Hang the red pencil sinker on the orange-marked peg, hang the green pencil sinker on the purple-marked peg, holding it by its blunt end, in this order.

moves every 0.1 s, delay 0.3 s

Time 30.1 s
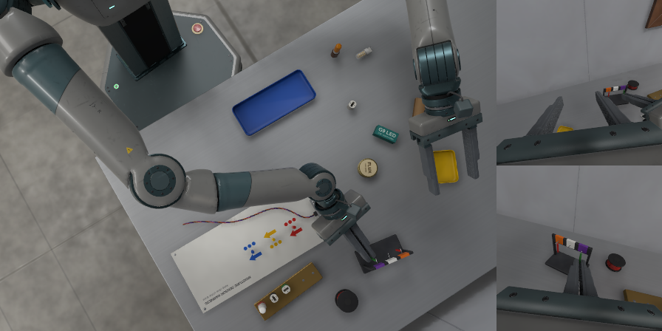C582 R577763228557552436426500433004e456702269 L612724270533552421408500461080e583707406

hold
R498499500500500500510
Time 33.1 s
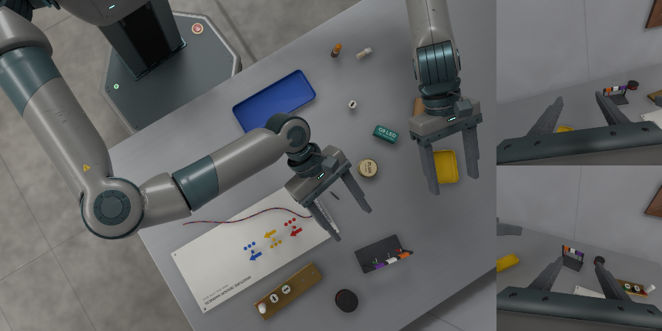C582 R558731248557552436426500433080e444682256 L612724270533552421408500461080e583707406

hold
hold
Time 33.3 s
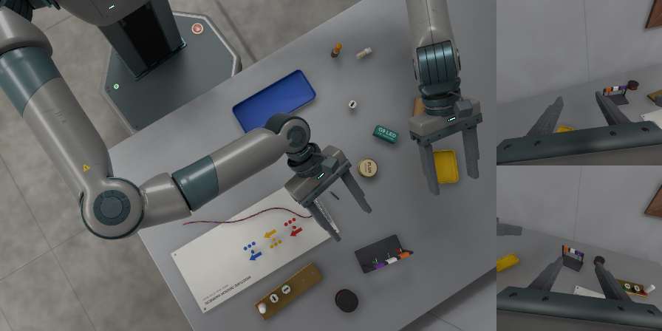C582 R558731248557552436426500433080e444682256 L612724270533552421408500461080e583707406

done
